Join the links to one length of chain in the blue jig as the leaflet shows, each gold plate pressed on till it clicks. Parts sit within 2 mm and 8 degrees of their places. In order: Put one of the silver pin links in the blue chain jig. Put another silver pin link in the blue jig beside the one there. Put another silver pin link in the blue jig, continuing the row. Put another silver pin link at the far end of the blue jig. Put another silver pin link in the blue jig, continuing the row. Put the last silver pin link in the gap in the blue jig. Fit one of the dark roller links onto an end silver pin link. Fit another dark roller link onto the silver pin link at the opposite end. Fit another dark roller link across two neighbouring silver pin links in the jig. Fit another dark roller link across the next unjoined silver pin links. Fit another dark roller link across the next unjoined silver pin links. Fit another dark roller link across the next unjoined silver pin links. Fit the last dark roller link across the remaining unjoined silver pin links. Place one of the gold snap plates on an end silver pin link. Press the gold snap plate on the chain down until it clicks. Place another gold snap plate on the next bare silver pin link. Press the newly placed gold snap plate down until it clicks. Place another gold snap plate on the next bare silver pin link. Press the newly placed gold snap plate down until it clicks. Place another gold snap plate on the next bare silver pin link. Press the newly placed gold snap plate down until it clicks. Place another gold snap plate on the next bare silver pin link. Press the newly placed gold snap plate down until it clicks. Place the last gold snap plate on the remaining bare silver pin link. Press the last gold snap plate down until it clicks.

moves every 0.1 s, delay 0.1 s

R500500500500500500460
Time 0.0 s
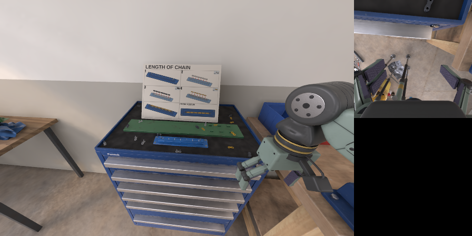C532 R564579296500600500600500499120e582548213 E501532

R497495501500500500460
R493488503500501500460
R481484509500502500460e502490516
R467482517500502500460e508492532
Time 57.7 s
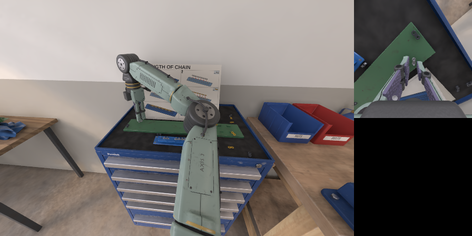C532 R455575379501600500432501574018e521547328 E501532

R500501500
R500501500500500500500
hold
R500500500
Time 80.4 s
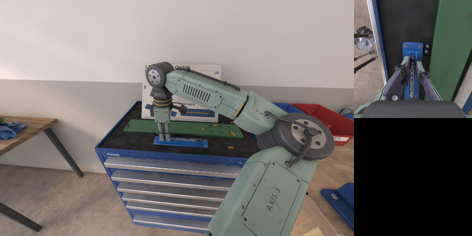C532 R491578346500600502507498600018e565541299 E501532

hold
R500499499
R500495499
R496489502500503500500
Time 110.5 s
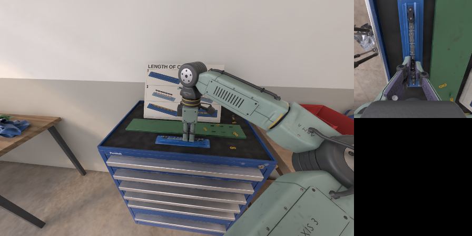C533 R517578343500600498517502599010e578544283 E503533

E608513
E621514
E615513
E591510
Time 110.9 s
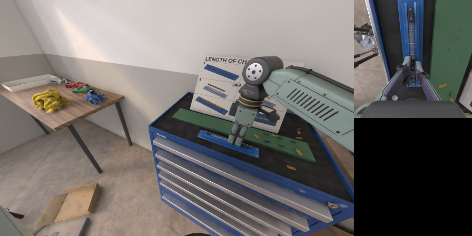C536 R565577327499600499557502582010e595543247 E528536

E556506
hold
hold
hold
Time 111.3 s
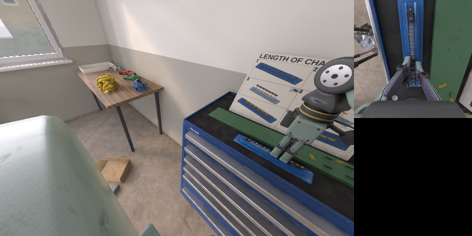C537 R587576309499600499575502566010e596542224 E543537

hold
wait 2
R500501500500500500510
R500501500500500500505
hold
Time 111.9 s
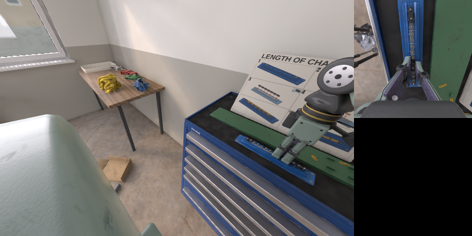C537 R588576308499600499576502565012e596542223 E543537

hold
R501500500
R501497500
R500493500
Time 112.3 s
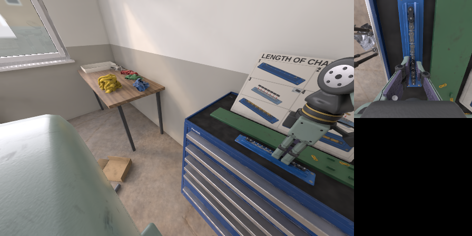C537 R588576308499600499576502565015e596542223 E543537

R499489500
R500487500
R500487500
R500489500501500499500e496492499
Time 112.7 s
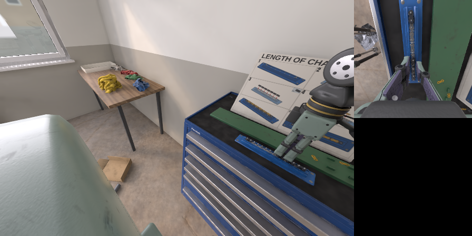C537 R588571308499600499576501565015e596541224 E543537

R500493500
hold
hold
hold
B500501500
